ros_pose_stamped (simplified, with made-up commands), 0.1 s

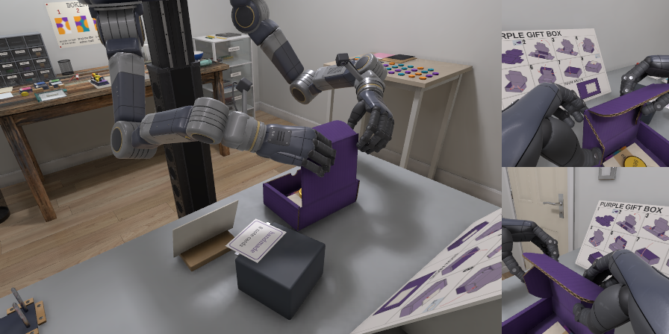R 617 -29 155, 0 68 -74, 88 36 33, 24, tips 14 30 123, 21 69 125, 4 68 124, -12 65 121, -27 67 109. L 618 90 154, 3 -69 -72, -93 25 -28, 47, tips 13 -15 125, 20 -78 126, 4 -75 125, -12 -73 122, -28 -75 110. Base. Camera 1013 -469 473, -71 50 -50, 59 80 -5
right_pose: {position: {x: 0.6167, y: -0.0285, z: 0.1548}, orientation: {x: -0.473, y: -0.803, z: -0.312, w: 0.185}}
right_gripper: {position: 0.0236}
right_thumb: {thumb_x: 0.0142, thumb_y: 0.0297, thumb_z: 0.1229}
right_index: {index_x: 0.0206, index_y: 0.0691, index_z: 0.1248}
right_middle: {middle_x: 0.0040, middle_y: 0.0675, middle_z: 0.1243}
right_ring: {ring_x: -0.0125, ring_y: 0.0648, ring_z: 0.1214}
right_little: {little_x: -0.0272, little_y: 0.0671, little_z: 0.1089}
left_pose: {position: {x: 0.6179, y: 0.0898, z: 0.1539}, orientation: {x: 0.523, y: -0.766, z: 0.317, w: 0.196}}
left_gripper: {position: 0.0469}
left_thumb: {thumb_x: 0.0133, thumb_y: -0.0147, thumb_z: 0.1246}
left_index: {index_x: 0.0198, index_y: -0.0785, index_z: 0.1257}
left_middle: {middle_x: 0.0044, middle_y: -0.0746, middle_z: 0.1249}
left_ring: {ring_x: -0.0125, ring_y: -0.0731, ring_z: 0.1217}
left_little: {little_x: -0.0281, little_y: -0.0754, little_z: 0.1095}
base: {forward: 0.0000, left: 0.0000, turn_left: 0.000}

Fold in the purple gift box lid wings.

right_pose: {position: {x: 0.6165, y: -0.0282, z: 0.1544}, orientation: {x: -0.473, y: -0.803, z: -0.311, w: 0.185}}
right_gripper: {position: 0.0058}
right_thumb: {thumb_x: 0.0142, thumb_y: 0.0367, thumb_z: 0.1219}
right_index: {index_x: 0.0206, index_y: 0.0620, index_z: 0.1238}
right_middle: {middle_x: 0.0040, middle_y: 0.0655, middle_z: 0.1243}
right_ring: {ring_x: -0.0125, ring_y: 0.0646, ring_z: 0.1214}
right_little: {little_x: -0.0273, little_y: 0.0663, little_z: 0.1089}
left_pose: {position: {x: 0.6202, y: 0.0860, z: 0.1541}, orientation: {x: 0.529, y: -0.763, z: 0.313, w: 0.199}}
left_gripper: {position: 0.0503}
left_thumb: {thumb_x: 0.0150, thumb_y: -0.0132, thumb_z: 0.1246}
left_index: {index_x: 0.0208, index_y: -0.0790, index_z: 0.1257}
left_middle: {middle_x: 0.0045, middle_y: -0.0785, middle_z: 0.1249}
left_ring: {ring_x: -0.0125, ring_y: -0.0794, ring_z: 0.1216}
left_little: {little_x: -0.0280, little_y: -0.0817, little_z: 0.1094}
base: {forward: 0.0000, left: -0.0001, turn_left: 0.000}
